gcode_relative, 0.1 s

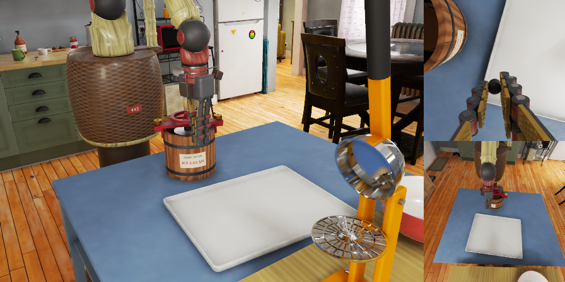R 658 23 1040, 1 0 -100, 97 24 1, 17. Base. Camera 1517 -452 1435, -79 48 -38, 53 85 -3

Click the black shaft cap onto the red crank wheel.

G91 G1 X-18.5 Y5.9 Z11.3 A0.0 B0.0 C0.0 S7.9
